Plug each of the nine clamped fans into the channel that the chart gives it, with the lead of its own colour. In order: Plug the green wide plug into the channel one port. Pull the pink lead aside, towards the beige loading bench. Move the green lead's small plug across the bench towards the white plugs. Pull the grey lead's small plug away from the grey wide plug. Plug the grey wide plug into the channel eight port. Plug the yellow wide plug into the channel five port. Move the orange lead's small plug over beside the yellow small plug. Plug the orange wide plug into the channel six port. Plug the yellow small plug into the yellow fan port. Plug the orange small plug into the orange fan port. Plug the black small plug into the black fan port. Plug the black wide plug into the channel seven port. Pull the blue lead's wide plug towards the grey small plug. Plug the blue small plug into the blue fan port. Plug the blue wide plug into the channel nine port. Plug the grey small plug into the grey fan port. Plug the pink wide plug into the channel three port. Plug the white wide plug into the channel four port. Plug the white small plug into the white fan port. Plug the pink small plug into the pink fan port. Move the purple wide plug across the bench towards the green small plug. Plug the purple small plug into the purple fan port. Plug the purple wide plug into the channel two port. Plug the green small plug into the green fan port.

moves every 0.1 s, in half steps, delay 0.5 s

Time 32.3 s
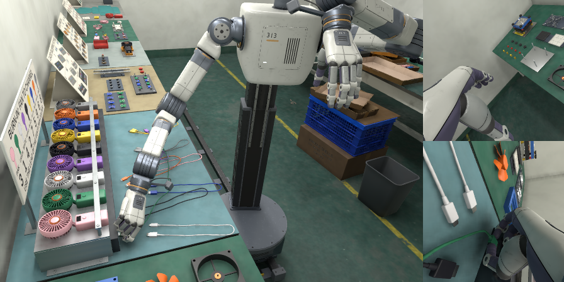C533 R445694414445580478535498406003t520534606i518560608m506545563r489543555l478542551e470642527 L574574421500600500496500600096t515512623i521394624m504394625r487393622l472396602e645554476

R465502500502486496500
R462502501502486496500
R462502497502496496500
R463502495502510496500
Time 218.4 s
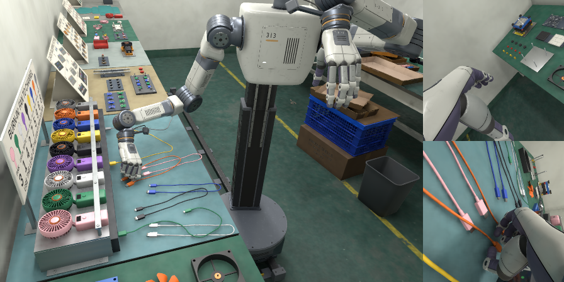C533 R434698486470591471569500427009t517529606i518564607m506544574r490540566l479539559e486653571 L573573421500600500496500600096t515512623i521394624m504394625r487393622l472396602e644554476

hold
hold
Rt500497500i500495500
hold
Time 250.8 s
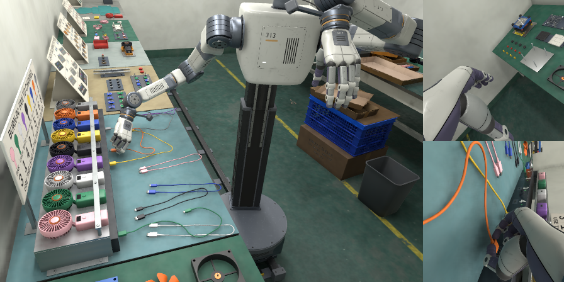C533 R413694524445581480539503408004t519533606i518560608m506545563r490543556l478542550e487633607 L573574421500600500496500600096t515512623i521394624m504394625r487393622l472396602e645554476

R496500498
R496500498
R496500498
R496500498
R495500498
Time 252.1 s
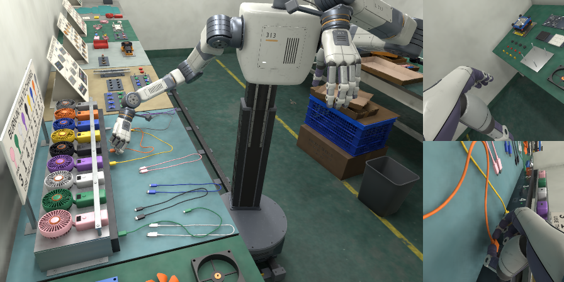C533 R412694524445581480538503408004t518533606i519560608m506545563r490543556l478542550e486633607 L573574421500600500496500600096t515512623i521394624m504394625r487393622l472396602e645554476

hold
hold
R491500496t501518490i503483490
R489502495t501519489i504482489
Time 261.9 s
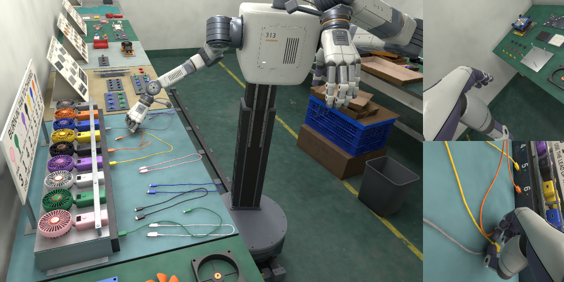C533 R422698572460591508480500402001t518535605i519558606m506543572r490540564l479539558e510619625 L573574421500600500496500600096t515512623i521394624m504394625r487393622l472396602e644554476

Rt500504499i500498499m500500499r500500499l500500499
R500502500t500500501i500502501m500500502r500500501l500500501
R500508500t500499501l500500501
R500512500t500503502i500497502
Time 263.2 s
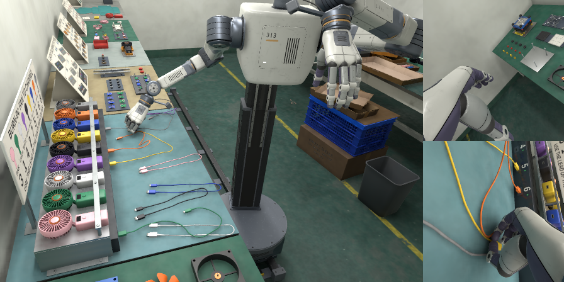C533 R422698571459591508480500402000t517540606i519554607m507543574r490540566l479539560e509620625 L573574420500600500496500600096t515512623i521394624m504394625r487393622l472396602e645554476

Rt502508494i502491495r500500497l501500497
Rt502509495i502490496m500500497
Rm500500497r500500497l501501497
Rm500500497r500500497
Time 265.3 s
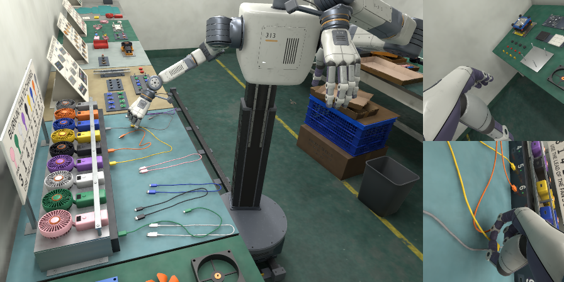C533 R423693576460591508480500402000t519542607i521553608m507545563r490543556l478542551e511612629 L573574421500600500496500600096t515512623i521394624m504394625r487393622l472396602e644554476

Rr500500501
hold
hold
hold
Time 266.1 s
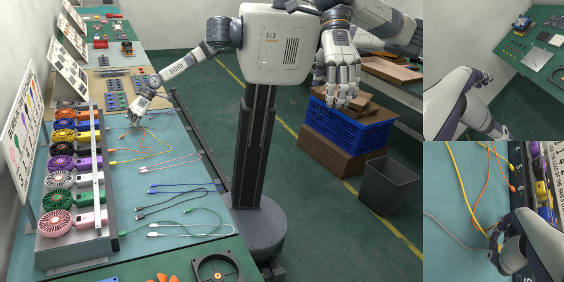C533 R423692576460591508480500402000t518541607i520553608m507545563r490543557l478542551e510611629 L573574421500600500496500600096t515512623i521394624m504394625r487393622l472396602e644554476

R504446491503484499500e514498502
R507420475505476498500e510496502
R512414457505470498500i500495497e497496501
R511428439505466498500t501507496i500494497r500500499e479504498
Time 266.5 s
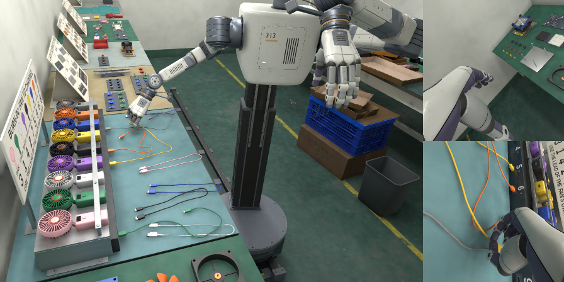C533 R423692576460591508480500402000t518541607i520553608m507545563r490543557l478542551e510611629 L573574421500600500496500600096t515512623i521394624m504394625r487393622l472396602e644554476

R512454427506464496500t501508495i501493496e469526486
R513474410506462496500t502509495m500500499e463554469
R514480399506464496500t501506496i501495497e460574452
R506484396503468497500t501505497e450580439
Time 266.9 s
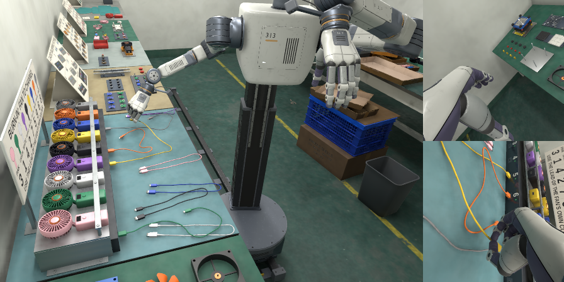C533 R424684574459591506489502401000t518541607i520553608m507545563r490543557l478542551e512611630 L573574421500600500496500600096t515512623i521394624m504394625r487393622l472396602e644554476

R493488396503474497500e433562443
R472492398503482499500i501496498m500500501e415540445
R454500401
R437508409
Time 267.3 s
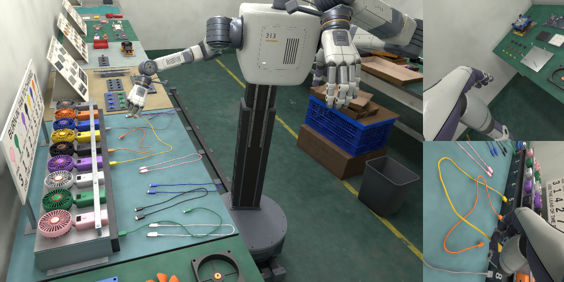C533 R427673561460592500513506401000t517541607i519553608m507545563r490543556l478542551e507615627 L573574421500600500496500600096t515512623i521394624m504394625r487393622l472396602e644554476

R431512422t501506496i501495497
R440516448t501507496i501494497
R453516468t501508495i501493496
R474512489t501509494m500500499
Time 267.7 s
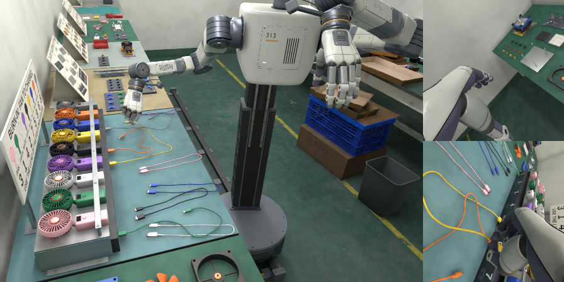C533 R426670541462592496531508405000t517541607i519553608m507545563r490543556l478542551e495627617 L573574421500600500496500600096t515512623i521394624m504394625r487393622l472396602e644554476

Rt501506496i500495497
Rt500506497i499496498
hold
Rm500500501
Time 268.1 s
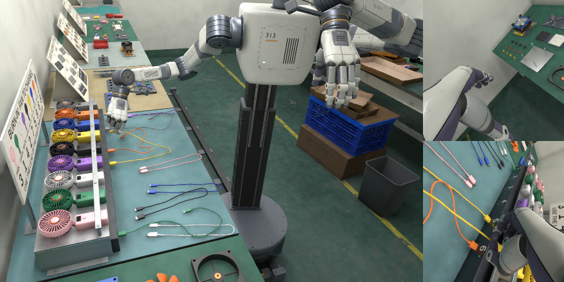C533 R414672525462592496531508405000t518541607i520553608m507545563r490543556l478542551e479630606 L573574421500600500496500600096t515512623i521394624m504394625r487393622l472396602e644554476

hold
hold
R496498500504502495500
R494496499508504492500
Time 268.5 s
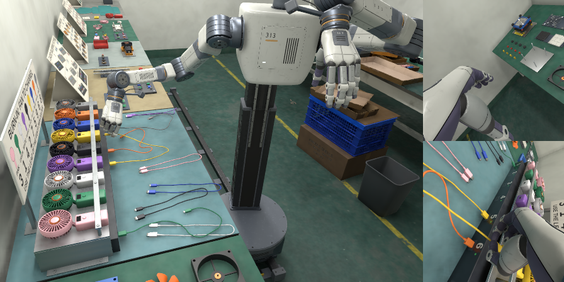C533 R410674524462592495531508405000t517541607i519553608m507545563r490543556l478542551e476631603 L573574421500600500496500600096t515512623i521394624m504394625r487393622l472396602e644554476

R490494498509506489500i501495497
R492496499508504491500
R492498499507504494500
R496502498503502497500
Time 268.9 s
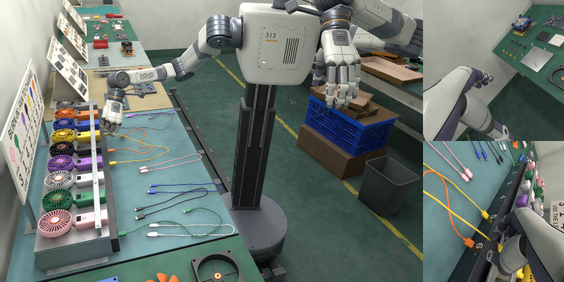C533 R410674524462592495531508405000t517541607i519553608m507545563r490543556l478542551e477631604 L573574421500600500496500600096t515512623i521394624m504394625r487393622l472396602e644554476

R497504497
R497504497
R495504496
R495504496
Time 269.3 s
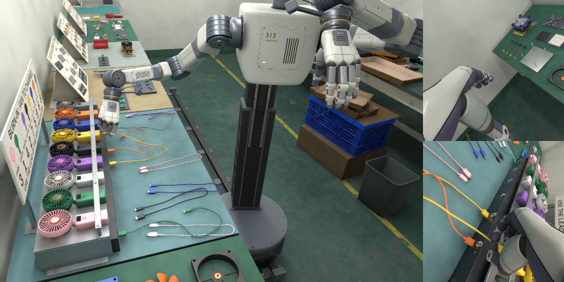C533 R409673524468595502529512405000t517541607i519553608m507545563r490543556l478542551e472629602 L573574421500600500496500600096t515512623i521394624m504394625r487393622l472396602e645554476

R495502496
R495500498t501507496
R492498499t501508495i501494496
R492500499502500501500t501509495i501493496m500500499
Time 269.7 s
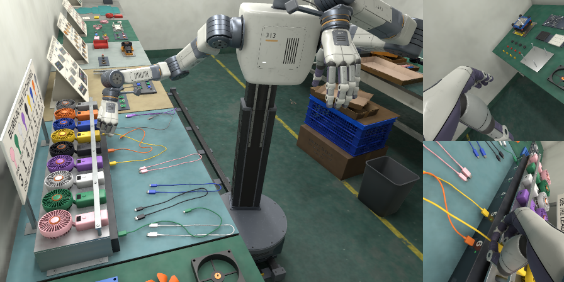C533 R408674523469595503528512405000t517541607i519553608m507545563r490543556l478542551e471629601 L573574421500600500496500600096t515512623i521394624m504394625r487393622l472396602e644554476

R493500497513500506500t502510494i502492495
R494502493525500509500i502491495
R495500491534498513500t502511493
R496502494536500512500i500491494
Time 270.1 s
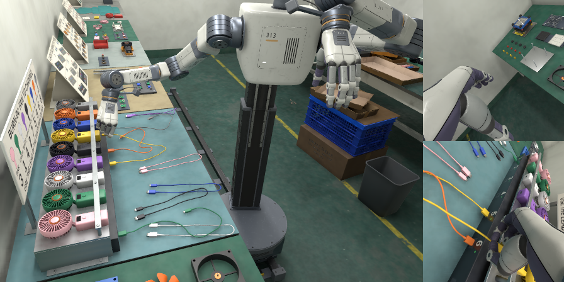C533 R408674523469595503528512405000t517541607i519553608m507545563r490543556l478542551e470629600 L573574421500600500496500600096t515512623i521394624m504394625r487393622l472396602e644554476

R494500493536500513500t501511493
R494502493532500512500
R493500495515500506500
R493500497494500498500
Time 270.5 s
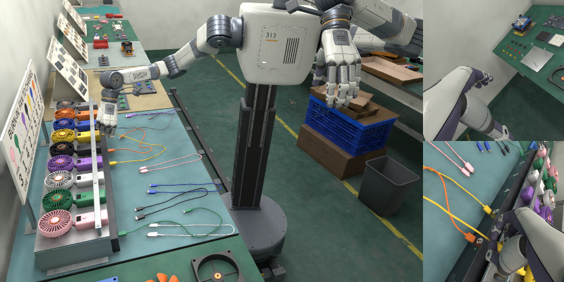C533 R407674523466593513528523407000t518541607i520553608m507545563r490543556l478542551e468627600 L573573421500600500496500600096t515512623i521394624m504394625r487393622l472396602e644554476

R492498499481500494500
R492498499479500493500
R492500499485500495500
hold
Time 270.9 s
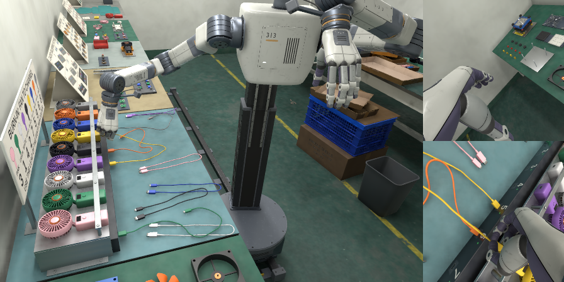C533 R407674524459585532525545414000t518541607i519552608m507545563r490543556l478542551e460622597 L573573421500600500496500600096t515512623i521394624m504394625r487393622l472396602e644554476

hold
hold
hold
R493500495509500504500t502512493i502490494
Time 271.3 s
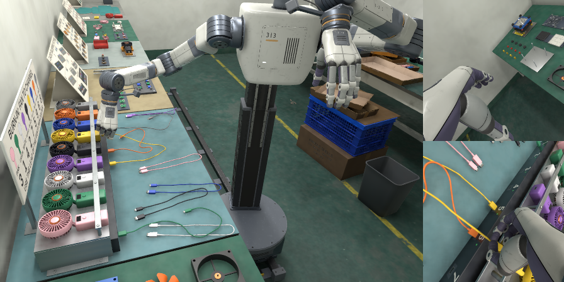C533 R407674523462589524527535410000t518542607i519552608m507545563r490543556l478542551e462623598 L573573421500600500496500600096t515512623i521394624m504394625r487393622l472396602e644554476

R492500492515500505500t502512492
R492500492505500502500
R491500492490500498500
R489500495479500493500
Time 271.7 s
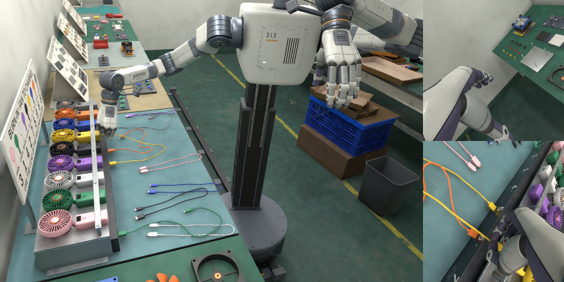C533 R407674523462590522527533410000t518542607i519552608m507545563r490543556l478542551e463624599 L573574421500600500496500600096t515512623i521394624m504394625r487393622l472396602e644554476

R488500497477500492500
R486502496492500499500
R488502493507500503500
R489502491513500506500
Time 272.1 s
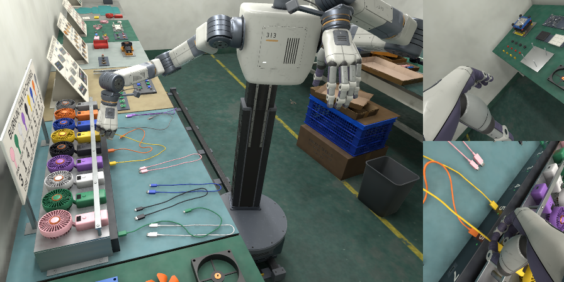C533 R407674523461588526526538411000t517541607i519552608m507545562r490543556l478542551e461623597 L573574421500600500496500600096t515512623i521394624m504394625r487393622l472396602e644554476

hold
hold
hold
R488500493509498504500
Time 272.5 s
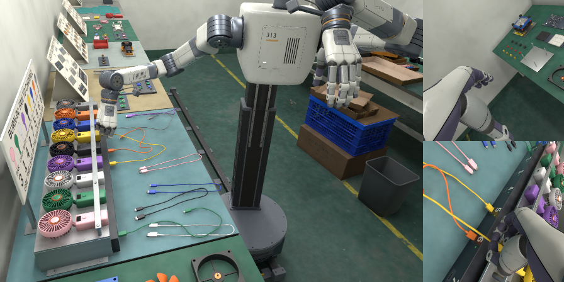C533 R407674523464591518527529408000t518541607i519552607m507545562r490543556l478542551e465625599 L574573421500600500496500600096t515512623i521394624m504394625r487393622l472396602e644554476

R489502491515498506500
R489502491506500502500
R492502494489500495500
R491500496477500492500
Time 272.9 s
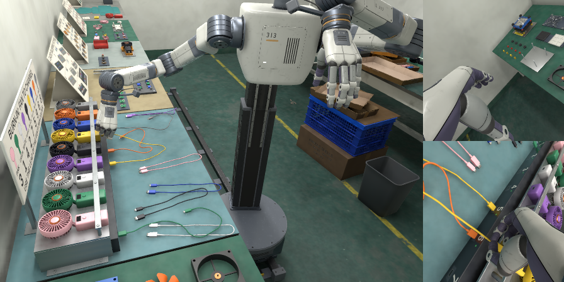C533 R407674523462590522527534410000t518541607i519552607m507545562r490543556l478542551e463624598 L574573421500600500496500600096t515512623i521394624m504394625r487393622l472396602e644554476

R490500498477500492500
R488502497492500499500
R490502493509500504500
R490502493513500506500
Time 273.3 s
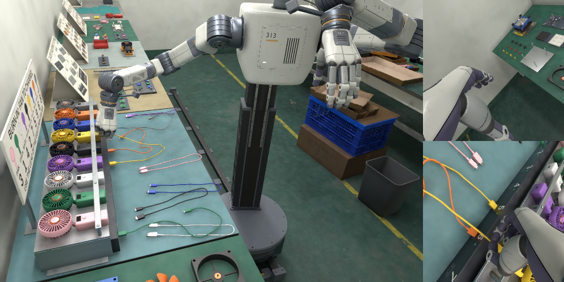C533 R406674522461588526526538411000t518541607i519552607m507545562r490543556l478542551e461623597 L573574421500600500496500600096t515512623i521394624m504394625r487393622l472396602e644554476

R490502493
hold
hold
R495500498
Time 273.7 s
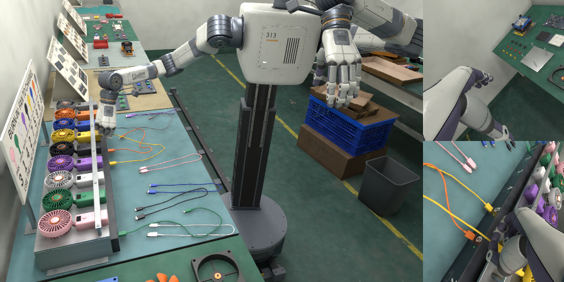C533 R406674522464591518528529408000t518541607i519552607m507545562r490543556l478542551e464625598 L574573421500600500496500600096t515512623i521394624m504394625r487393622l472396602e644554476

R500500500
R502500501
R504500500
R500500500
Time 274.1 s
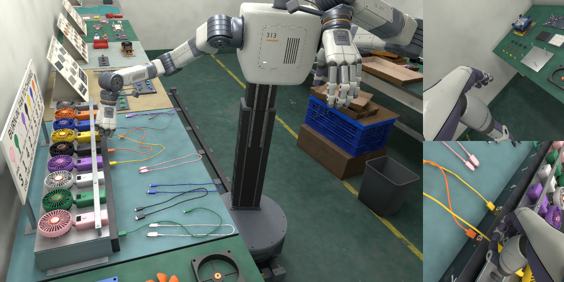C533 R406674522462590522527533410000t518541607i519552607m507545562r490543556l478542551e462624598 L574573421500600500496500600096t515512623i521394624m504394625r487393622l472396602e644554476

R496500500t501510495i501493496
Rt501507496i501496497
R496500498i501495497
Rt501508495i501494496
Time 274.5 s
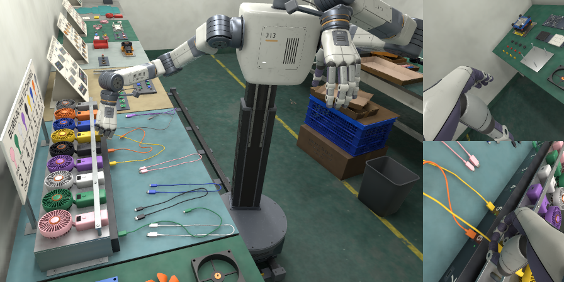C533 R407674522462590522527533410000t517541607i519552608m507545562r490543556l478542551e463624598 L573574421500600500496500600096t515512623i521394624m504394625r487393622l472396602e644554476

Rt501510495i501493496
Rt502511494i502492495
Rt501509495i501494496m500500501
R498500499t501500497i500501498m500499505r500499502l501499503
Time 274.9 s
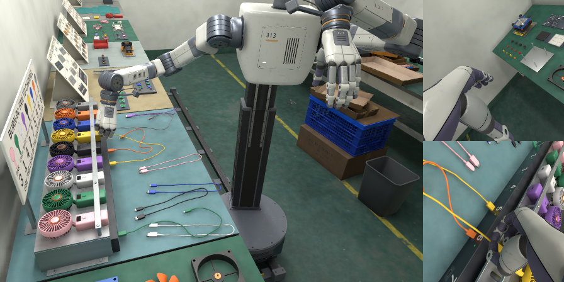C533 R407674523462590522527533410000t517541607i519552608m507545562r490543556l478542551e463624598 L573574421500600500496500600096t515512623i521394624m504394625r487393622l472396602e645554476

R500500500t500491500i498509500m500499506r500498507l501497505
Rt500488500i498512500m500499509r500498508l500498504
Rt500489501r500499506
Rm499500505r500500504l500500502
Rt500498500i500501500
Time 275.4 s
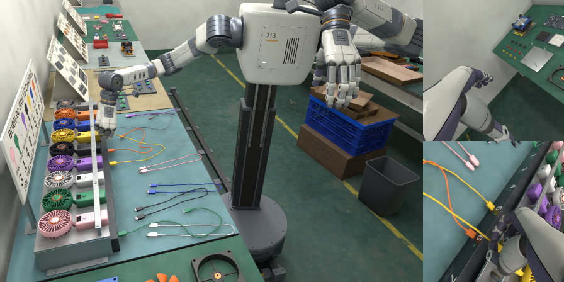C533 R406674523462590522527533410000t517541607i519553608m507545563r490543556l478542551e463624598 L573574421500600500496500600096t515512623i521394624m504394625r487393622l472396602e644554476

Rm500500501
Rl500500502
R502498501500498500500
R509486504495488498500
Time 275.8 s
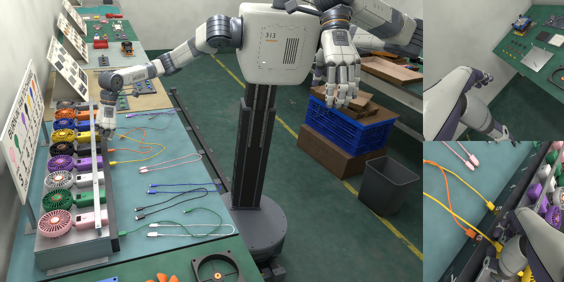C533 R406674522462590522527533410009t518530607i518564608m507543573r490540565l478539556e463624598 L573574421500600500496500600096t515512623i521394624m504394625r487393622l472396602e644554476

R517474512486478496500
R523472527480472496500
R525478543478470495500
R522490564480470496500e557510540
R519502580480470496500e568528530
R516518592480470496500e569528526
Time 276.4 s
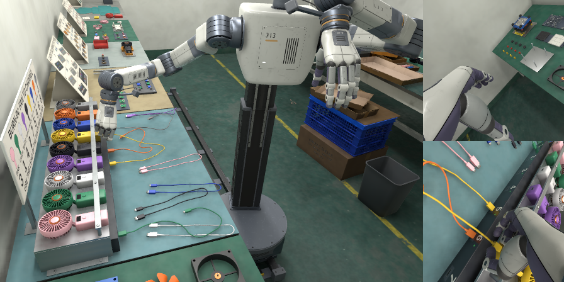C533 R407673523462590520529532410010t518529607i518565608m506544574r490540566l478539559e463623599 L573574421500600500496500600096t515512623i521394624m504394625r487393622l472396602e645554476

R514532598480470496500
R510544596482472496500
R507552590485474495500
R503550573486478496500
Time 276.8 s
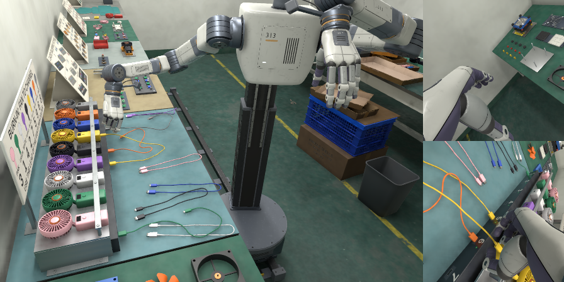C533 R411669529462593500547520414010t518529607i518565608m506544574r490540566l478539559e471623606 L573574421500600500496500600096t515512623i521394624m504394625r487393622l472396602e645554476

R502542555488482497500
R502526531
R501510513498496499500
hold
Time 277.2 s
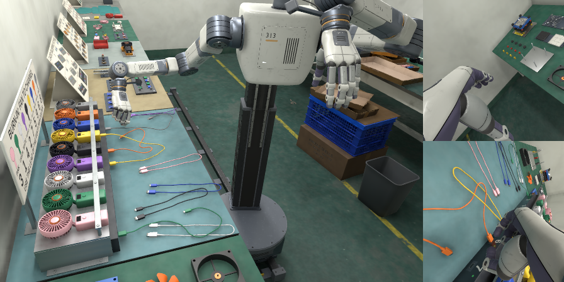C533 R415674547467592481563507423010t518529607i518565608m506544574r490540566l478539559e482627611 L573574421500600500496500600096t515512623i521394624m504394625r487393622l472396602e644554476

hold
hold
R500522496503510499500t500501500i500499500
R501544494503522497500
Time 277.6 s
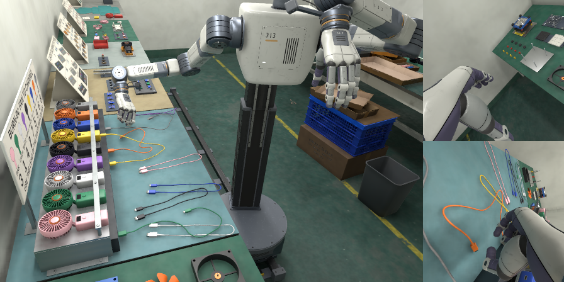C533 R415682558471591470572500431010t518529607i518565608m506544574r490540566l478539559e484628612 L573574421500600500496500600096t515512623i521394624m504394625r487393622l472396602e645554476

R503560493504530495500
R501558494504530495500
R499552493503520497500
R498544495
R497528497
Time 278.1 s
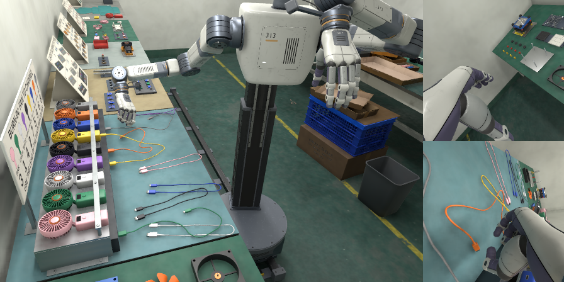C533 R415683558471591471571500430010t518529607i518565608m506544574r490540566l478539559e484628612 L573574421500600500496500600096t515512623i521394624m504394625r487393622l472396602e644554476

hold
R500502500
hold
hold
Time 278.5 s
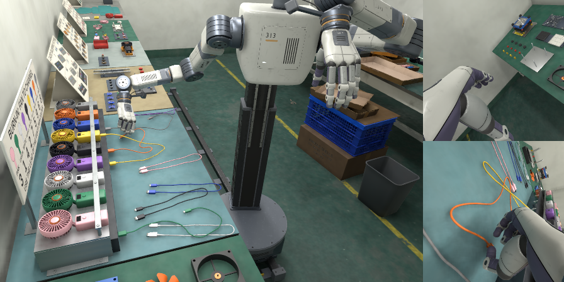C533 R415694557470593478558500418009t518530607i518564608m506544574r490540566l478539559e488633609 L573574421500600500496500600096t515512623i521394624m504394625r487393622l472396602e644554476

R500498500
R500496500t500504500i501495500
R500496500
Rt500504500i501495500
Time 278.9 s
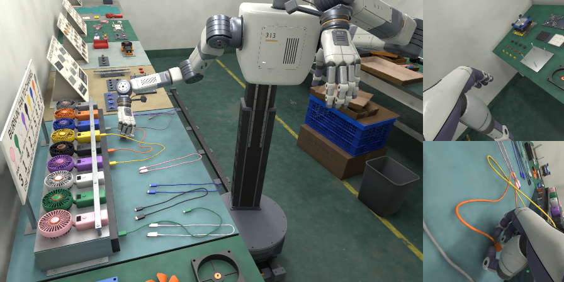C533 R415698556469593479557500418009t518530607i518564608m506544574r490540566l478539559e488634607 L573574421500600500496500600096t515512623i521394624m504394625r487393622l472396602e644554476

R500498500i500495500
Rt500502500i500495500
Rt500502500i500495500
Rt500503500i501495500
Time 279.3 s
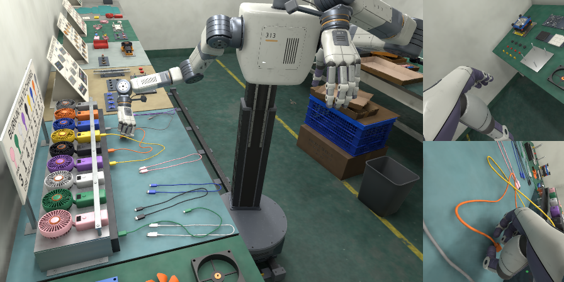C533 R415697556469593479557500418006t518532607i518562608m506544574r490540566l478539559e488634607 L573574421500600500496500600096t515512623i521394624m504394625r487393622l472396602e644554476

Rt500503500i501495500
Rt500503499i501495499
Rt500504499i501495498
Rt499505499i500496498
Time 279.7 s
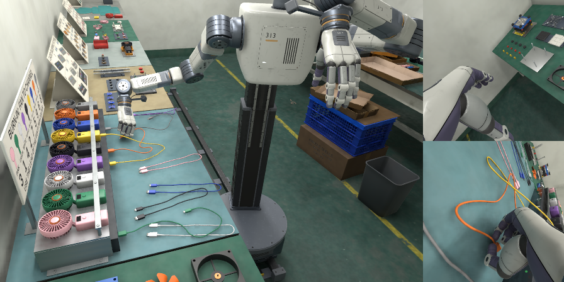C533 R415697556469593479557500418000t518535607i519556608m506543574r490540566l478539559e488634607 L573574421500600500496500600096t515512623i521394624m504394625r487393622l472396602e644554476

Rt500503498i500497498
Rt500506496i501494496m500500498r500500497l501500499
Rt501510494i502490494m500500497l501501497
Ri502490493m500500497r500500497
